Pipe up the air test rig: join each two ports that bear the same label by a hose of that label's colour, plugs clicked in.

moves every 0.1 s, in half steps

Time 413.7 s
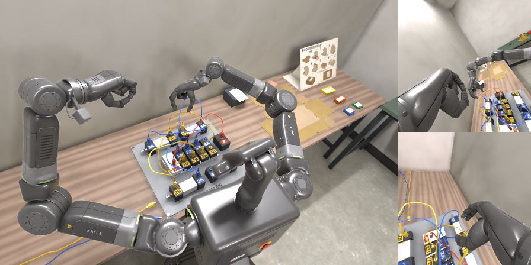C549 R498678434492595470403500526045t515516624i523576625m507577625r491541566l479539560e597655422 L461616379542584534443553437000t517458606i519446608m506456568r490458560l479460555e415657312

R479500486500506500500 L525414532513514494500e526450558
R463502479500510500500 L522420529513512494500
R450504472500514500500 L519428524510510495500
R441504469500516500500e458480492 L517434523510510495500
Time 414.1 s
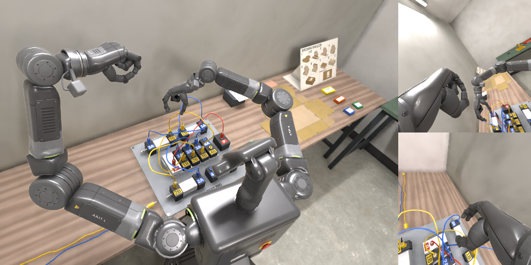C549 R489679430490595471406501533045t515516624i523576625m507577625r491541566l479539560e593653422 L465600385548580536440560447000t517458606i519446608m506456568r490458560l479460555e420647323

R437504469502516501500e455476489 L517442519510510497500
R437504469502518501500 L516450516508508496500
R439504468499518502500 L514458513508506496500
R443504470499516502500 L513468511505504498500
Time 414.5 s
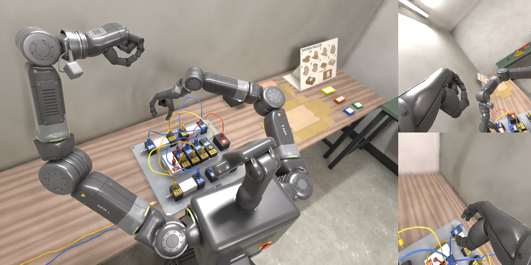C549 R476681423487595472411500545045t515516624i523576625m507577625r491541566l479539560e583649419 L467590389552577538439564454000t517458606i519446608m506456568r490458560l479460555e426640330

R454502475502512501500 L510474508503504499500
R467502480502510501500 L508478507503504499500
R484500490
L506494500
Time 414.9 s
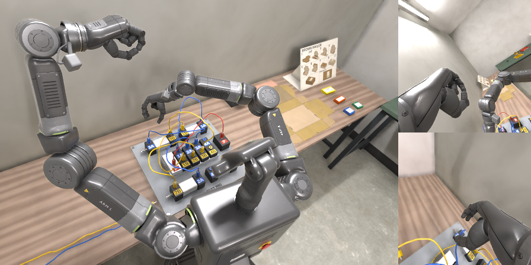C549 R469681420485595474413500550045t515516624i523576625m507577625r491541566l479539560e576647417 L468587390553576538438565456000t517458606i519446608m506456568r490458560l479460555e430636333

R503496499
hold
hold
hold
R503498497
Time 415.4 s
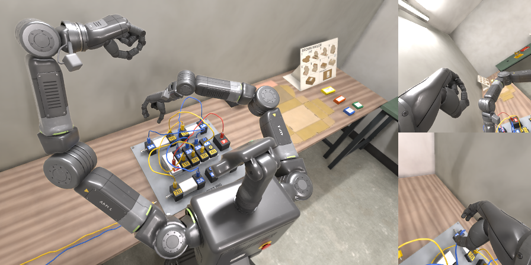C549 R469681420485595474413500550045t515516624i523576625m507577625r491541566l479539560e576647417 L468587390553576538438565456000t517458606i519446608m506456568r490458560l479460555e429636333

R504496495 L504498499
hold
L504498499
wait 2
R525496509500494500500e520502505 L501520496499498502500t500501501i500499500m500500501r500501501
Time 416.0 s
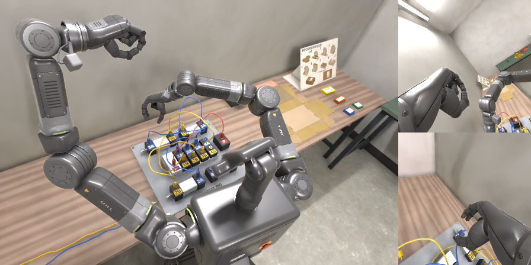C549 R469681420485595474413500550045t515516624i523576625m507577625r491541566l479539560e576647417 L468587391553576538438565456000t517458606i519446608m506456568r490458560l479460555e430636333

R548494519500488500500e538506511 L501544492497496501500t497513507i498488505m500500502r500500502l500500502
R571490533500484500500 L498568489497494501500t496525509i497477507m500500502r500500502l501502503
R586488538500480500500 L498584487495494502500t498527507i497476506m500500502r500500502l501502503e451570458
R592490540498478499500 L496596488495494502500t499518503i498482504m500500505r500500502l500501503e454570450
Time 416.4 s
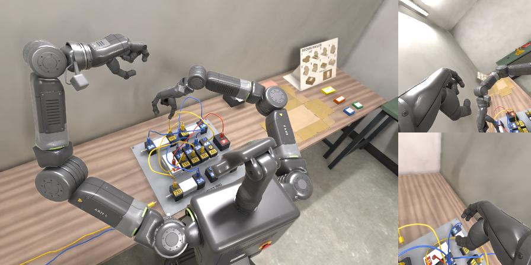C549 R482680426488595472408500540045t515516624i523576625m507577625r491541566l479539560e587650420 L467601389551577538439564452024t514480615i516425615m506456570r490459563l479461557e421648327

R589490537498478499500 L496598486495494502500t500511501r500500502
R570490531500482500500 L496600486495494502500t501505500r500500502
R552492522500486500500 L494598485494492504500i500499500
R532496511 L494598485494492504500r500501501
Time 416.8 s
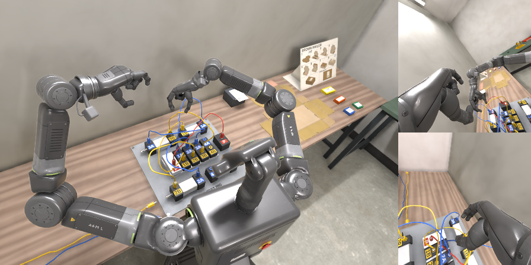C549 R497678433491595471404500527045t515516624i523576625m507577625r491541566l479539560e597655422 L466622386547579538441561447039t515490615i515416617m506456574r490459565l478461559e414662316

R517498506500496500500 L494600485495494502500e483550428
R508498501 L496600486495494502500r500501501
L494600487492492504500
L496598486492492504500
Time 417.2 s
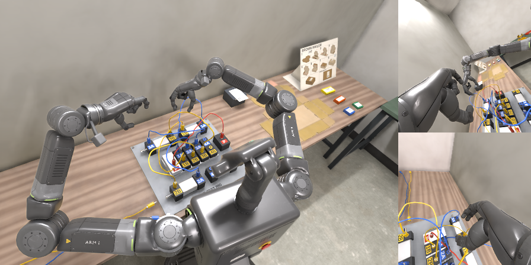C549 R499678434492595471403500525045t515516624i523576625m507577625r491541566l479539560e598655423 L464644384544582537443557441039t515490615i515416617m506456574r490460566l478461559e412672300

L496598486495492502500
L493598483494492504500
L490596480492490506500
L488594475490488505500
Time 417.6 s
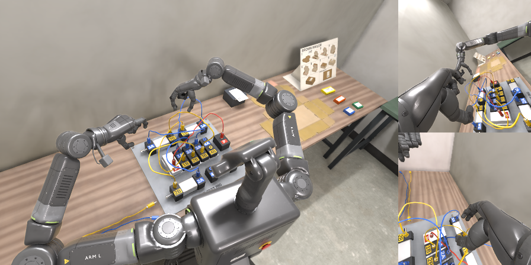C549 R499678434492595471403500525045t515516624i523576625m507577625r491541566l479539560e598655423 L462666380539585536446553435039t515490615i515416617m506456574r490460566l478461559e414676284

L485594469490486505500
L481590464487482506500
L476586460484480509500
L468582457484478509500e535480430
